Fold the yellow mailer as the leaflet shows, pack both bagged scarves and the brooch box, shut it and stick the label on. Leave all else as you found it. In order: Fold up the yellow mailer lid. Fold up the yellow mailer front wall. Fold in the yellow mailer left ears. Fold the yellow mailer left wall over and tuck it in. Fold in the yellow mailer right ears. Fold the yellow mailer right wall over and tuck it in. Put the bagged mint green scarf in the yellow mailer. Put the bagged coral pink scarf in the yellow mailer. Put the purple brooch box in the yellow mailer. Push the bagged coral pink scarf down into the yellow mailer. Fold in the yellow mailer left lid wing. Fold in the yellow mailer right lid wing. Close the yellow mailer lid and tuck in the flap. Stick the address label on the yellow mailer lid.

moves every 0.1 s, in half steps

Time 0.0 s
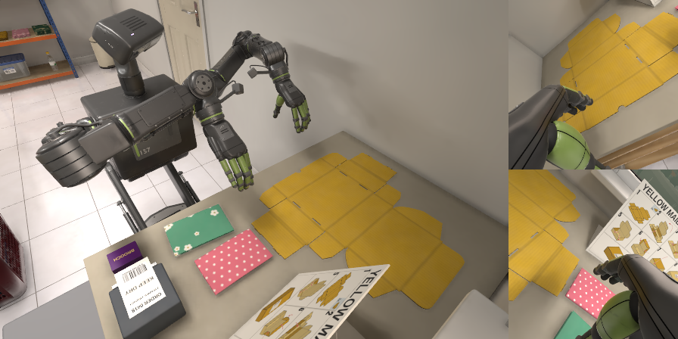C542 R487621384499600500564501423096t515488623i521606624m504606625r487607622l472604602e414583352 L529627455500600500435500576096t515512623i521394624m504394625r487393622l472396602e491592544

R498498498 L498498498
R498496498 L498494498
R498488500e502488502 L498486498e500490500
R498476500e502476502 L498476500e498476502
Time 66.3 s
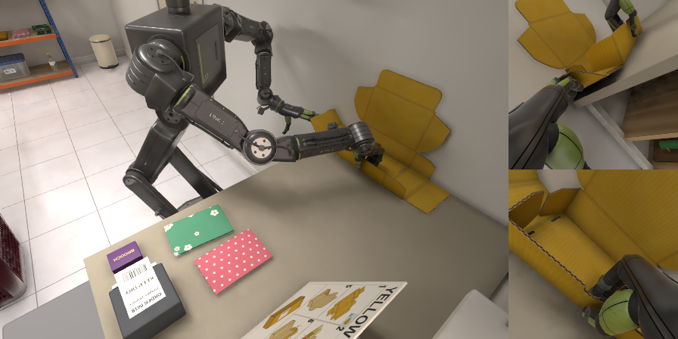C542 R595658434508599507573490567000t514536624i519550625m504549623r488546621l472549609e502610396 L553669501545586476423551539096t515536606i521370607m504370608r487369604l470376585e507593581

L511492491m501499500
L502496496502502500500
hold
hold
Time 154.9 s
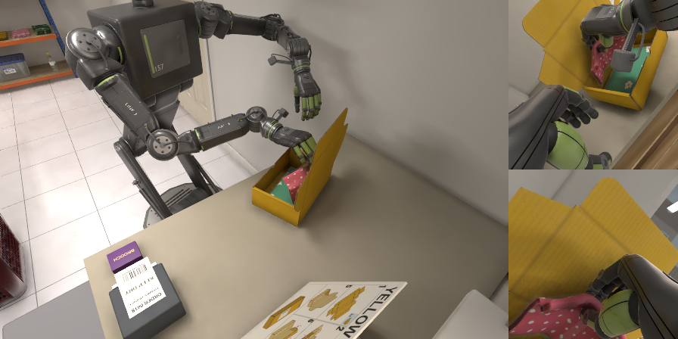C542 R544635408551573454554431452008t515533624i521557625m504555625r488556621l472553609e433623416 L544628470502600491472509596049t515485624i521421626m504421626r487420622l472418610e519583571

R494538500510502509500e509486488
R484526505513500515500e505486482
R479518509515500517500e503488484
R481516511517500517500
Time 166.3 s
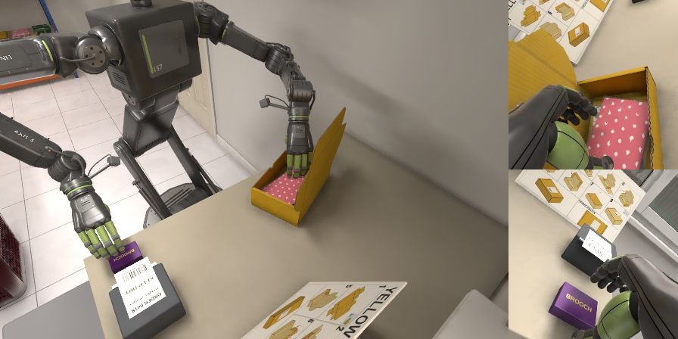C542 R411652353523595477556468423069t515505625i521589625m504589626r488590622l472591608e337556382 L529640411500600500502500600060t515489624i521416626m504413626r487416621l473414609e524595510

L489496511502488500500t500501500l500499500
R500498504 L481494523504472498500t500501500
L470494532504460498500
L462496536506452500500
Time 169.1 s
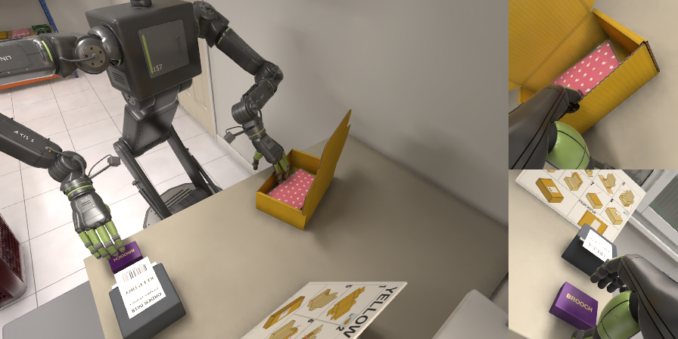C542 R411652353523595477556468423069t515505625i521589625m504589626r488590622l472591608e337556382 L511656422500600506418497557094t515504625i522396625m504395626r487402621l473402605e514610507

L485494523496498496500i500497500m500495499r500494500
L491498520t500502500m500504500
L497500516498500496500i500504501m500508501
L501504510
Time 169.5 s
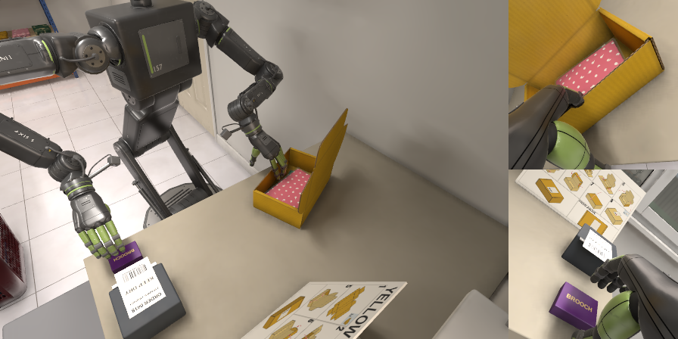C542 R411652353523595477556468423069t515505625i521589625m504589626r488590622l472591608e337556382 L510657425503600504417500556096t515508624i521398625m504397625r487398622l472400605e515611510

L502508506l500498499
L500508504e502498500
L500510502l500498499
L500506502
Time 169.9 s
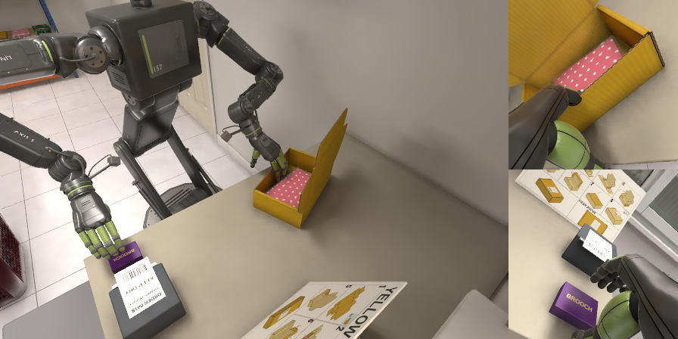C542 R411652353523595477556468423069t515505625i521589625m504589626r488590622l472591608e337556382 L511658425503600505417500556095t515508624i521399625m504398625r487398622l472397603e515611511

hold
Ll500501501
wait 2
L500500500i499500500l499501501
L502500496500498500500l499502501
L506500494500496500500
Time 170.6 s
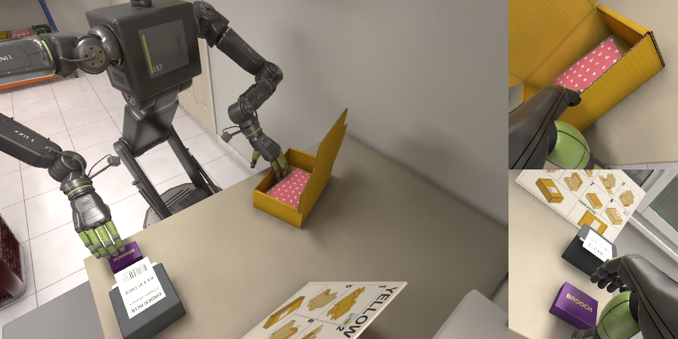C542 R411652353523595477556468423069t515505625i521589625m504589626r488590622l472591608e337556382 L511659425503600505417500556095t515508624i521398625m504398625r487398622l472398604e515611510

L506500494498496502500
L501500490498496502500i501500500
L495500484500496500500l500498499
L493500480500496500500i501498500
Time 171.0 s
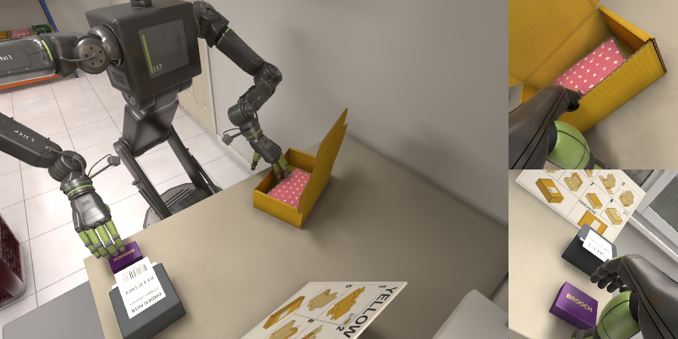C542 R411652353523595477556468423069t515505625i521589625m504589626r488590622l472591608e337556382 L511659422503600505415500553094t515508624i521399625m504399625r487398622l472402606e513612507

L491498479i500499500l500497498
L491496481500498500500m501498500
L493496482500496500500
L495496488
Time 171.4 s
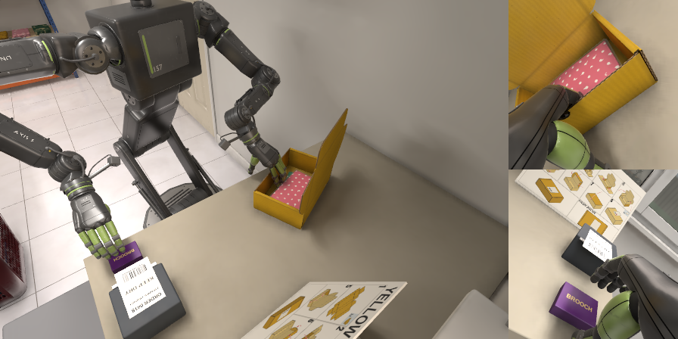C542 R411652353523595477556468423069t515505625i521589625m504589626r488590622l472591608e337556382 L509659418503600505414500551095t515508624i521398625m504398625r487398622l472402605e511612502

L498498496
hold
hold
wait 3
L502498504
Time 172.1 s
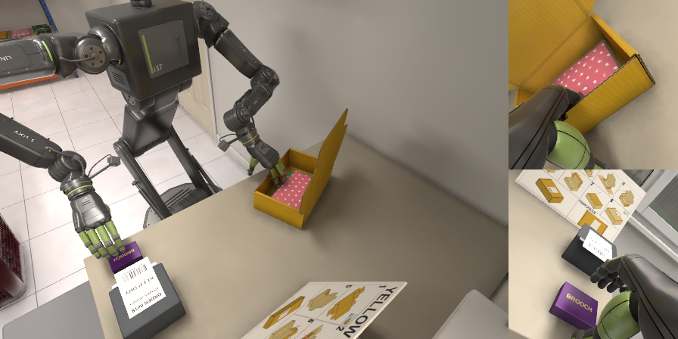C542 R411652353523595477556468423069t515505625i521589625m504589626r488590622l472591608e337556382 L509659417503600505414500551095t515508624i521398625m504398625r487398622l473402606e511612501

hold
hold
L500464504
L500428504m499499500e517472491
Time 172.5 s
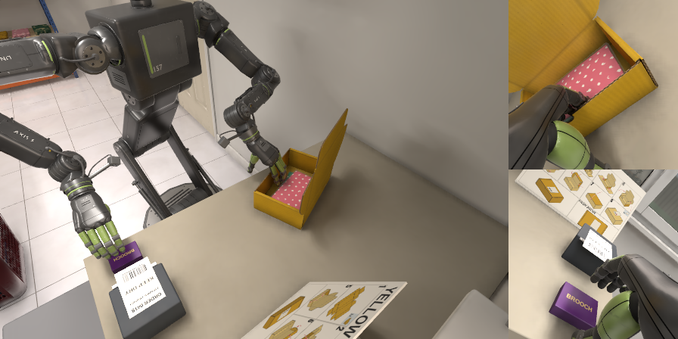C542 R411652353523595477556468423069t515505625i521589625m504589626r488590622l472591608e337556382 L509654417503600504414500551095t515508624i521398625m505397625r487398622l473402606e511611501

L498410504m499500500e521462487
L500412508500502500500
L509430521498508500500m500501500
R502502502 L520452539498514500500
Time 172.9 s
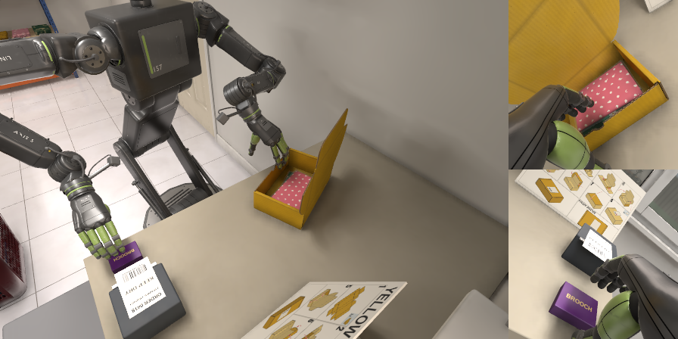C542 R411652353523595477556468423069t515505625i521589625m504589626r488590622l472591608e337556382 L510637420503600503416501554095t515508624i521398625m504398625r487398622l473402606e516604501

R506520496500502500500 L537470564498524500500
R511538491 L550478581496530500500
R515536483504502504500 L553484589494534500500e535476632
R515522479510502507500 L555484591494536500500e526466640
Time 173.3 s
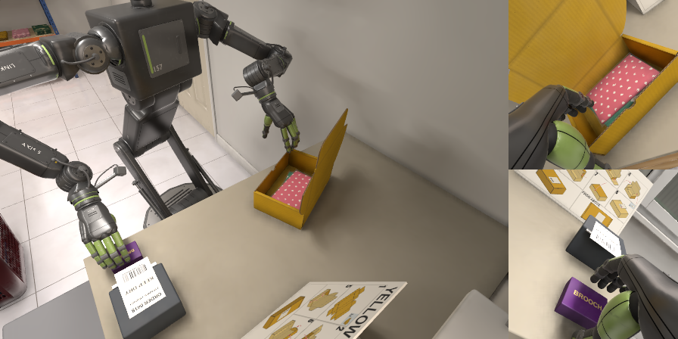C542 R413659349521596479555471422069t515505625i521589625m504589626r488590622l472591608e337565381 L521633437504600500431503572095t515508624i521398625m504398625r487398622l473402606e524600524

R511510485514500509500 L557482593494536500500
R504506494513500511500 L555482593494536500500
R502506496513500511500 L557482593494536500500
R502506498513500511500 L557484589494534500500
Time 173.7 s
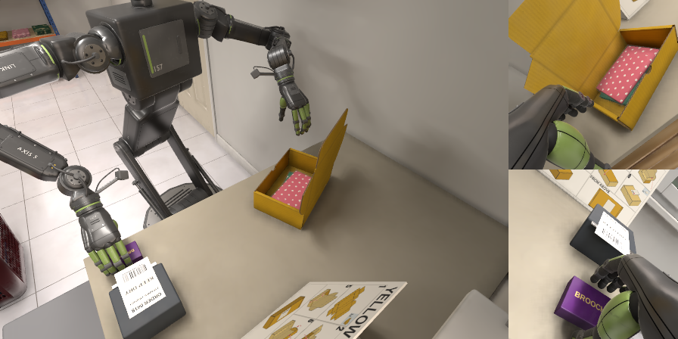C542 R414661348513599490557484419069t515504625i521589625m504589626r488590622l472591608e337566381 L534630457503600495454506588095t515508624i521398625m504398625r487398622l473402606e524591554

R502506496513500511500t500501499 L554484581494530500500
R502504498514500509500 L542486566496526500500
R502502500 L524492539498516498500
L507496512
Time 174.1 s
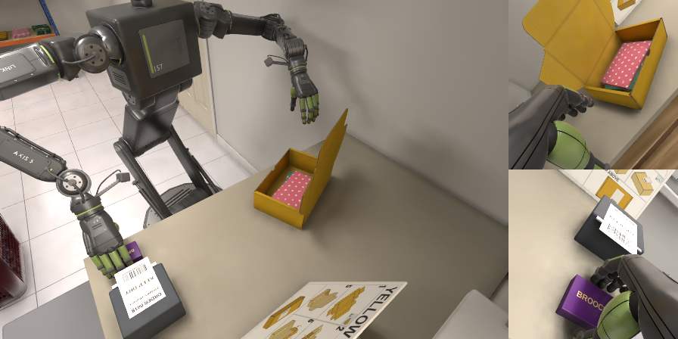C542 R415662348508600497558493419068t515506624i521589625m504589626r488590622l472591608e338568381 L541628468503600492468509594095t515508624i521398625m504398625r487398622l473402606e520583570

Rt500499500
hold
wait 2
Rt500500501
L496498500
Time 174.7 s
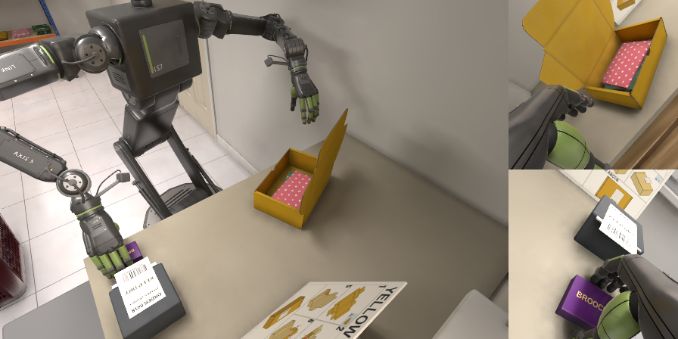C542 R415662348508600497558493419069t515505624i521589625m504589626r488590622l472591608e338568381 L541628468503600492468509594095t515508624i521398625m504398625r487398622l473402606e520583570

hold
L498498502
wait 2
Rt500503499i500494500m500495499r500496500l500492501
hold
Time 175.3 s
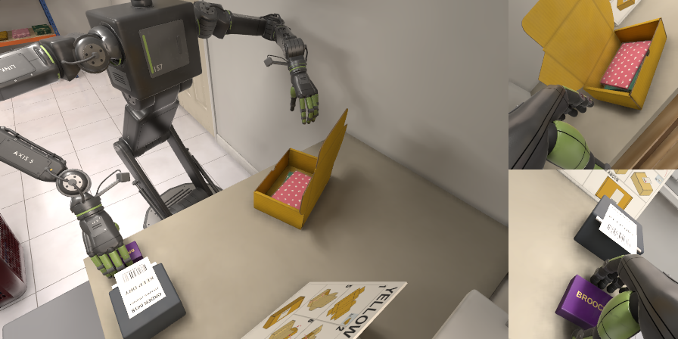C542 R415662348508600497558493419064t515507624i521586625m504586625r488588622l473586609e338568381 L541628468503600492468509594095t515508624i521398625m504398625r487398622l473402606e520583570

Rt500504500i500494500m500495500r500496500l500493501
Rt500505500i500495500m500495500r500496500l500495500
Rt500506500i500495500r500495500l500495500
R500498500500500500500i500495500m500495500
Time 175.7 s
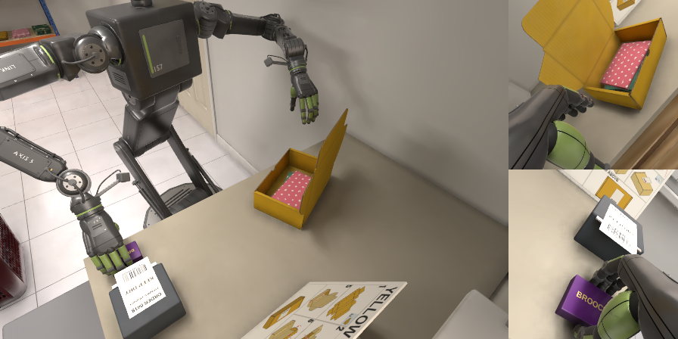C542 R415662348508600497558493419053t515512624i521580625m504580625r488582622l473579609e338568381 L541628468503600492468509594095t515508624i521398625m504398625r487398622l473402606e520583570

Rt499500500i500495500m500495500r500495500l500496500
Ri501500500m500501500r500494500l500498500
R498498502t500506500i500499500m500501500r500494500
Rt501512499i500498500m500501500
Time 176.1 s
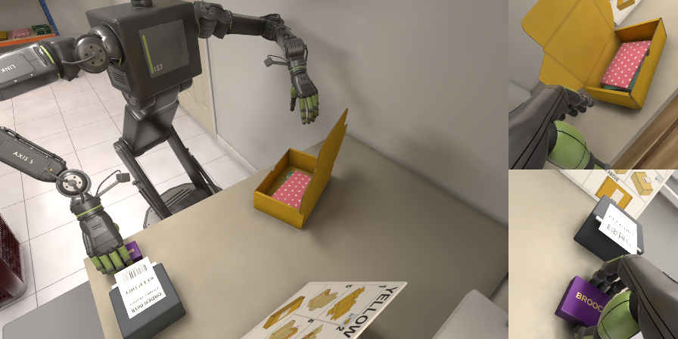C542 R415662348508600497558493419053t515511624i521579625m504580625r488578622l473577609e338568381 L541628468503600492468509594095t515508624i521398625m504398625r487398622l473402606e520583570

Rt501514499i500495500m500497500r500497499
Rt500512499
Rt499512499i500492499m500496500l500498500
hold
Rl500499500
hold
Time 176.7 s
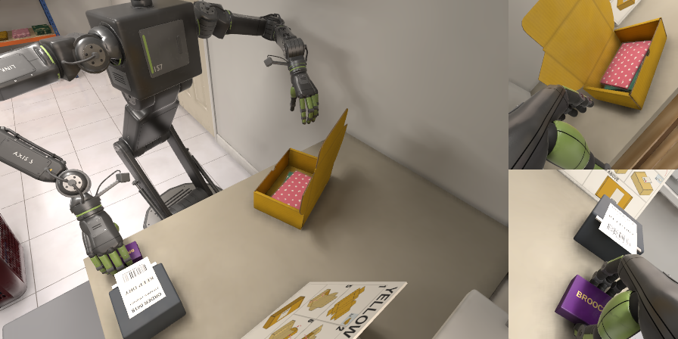C542 R415662348508600497558493419050t516513624i521578625m504578625r487578622l473575609e338568381 L541628468503600492468509594095t515508624i521398625m504398625r487398622l473402606e520583570

R496488508496500498500
R487474519490500493500
R483454527488500491500
R484438529490500493500
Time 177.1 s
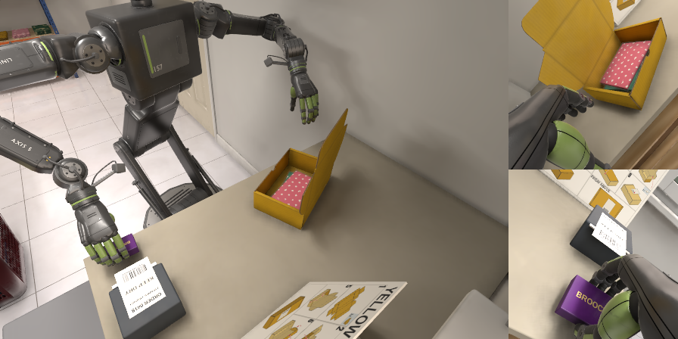C542 R412655351513599491557485419050t515513624i521578625m504578625r487578622l473575609e337561381 L541628468503600492468509594095t515508624i521398625m504398625r487398622l473402606e520583570

R503436526494498496500
R529450520498494500500
R555466517502488502500
R579476514504486502500
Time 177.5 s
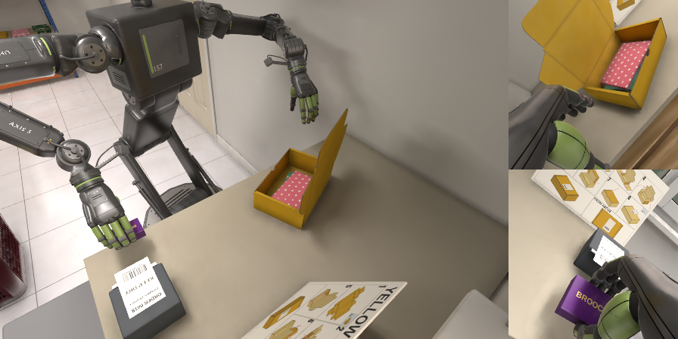C542 R421646356513599491562484423050t515513624i521578625m504578625r487578622l473575609e337555382 L541628468503600492468509594095t515508624i521398625m504398625r487398622l473402606e520583570

R593482513502486502500
R597482515502484504500
R599480515504482504500
R599480515504482504500
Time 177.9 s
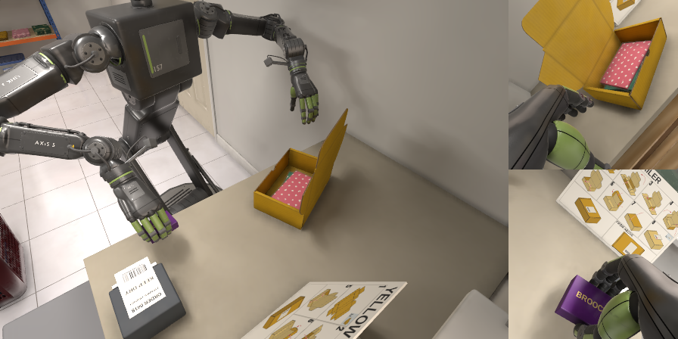C542 R442642358512599495571488431050t515513624i521578625m504578625r487578622l473575609e342581380 L541628468503600492468509594095t515508624i521398625m504398625r487398622l473402606e520583570

R601480518502482502500
R601482518502482502500t498513498
R601480518502482504500
R601480518502482504500
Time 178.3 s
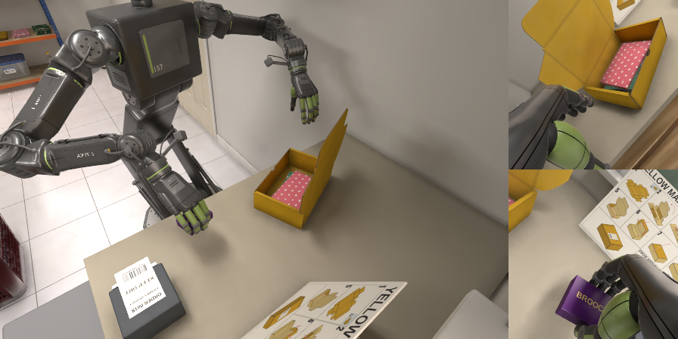C542 R465638362509600498580492441050t514513624i521578625m504578625r487578622l473575609e362601377 L541628468503600492468509594095t515508624i521398625m504398625r487398622l473402606e520583570

R599480517502484502500
R599480517502484502500
R597480521502484502500
R597482527502484502500
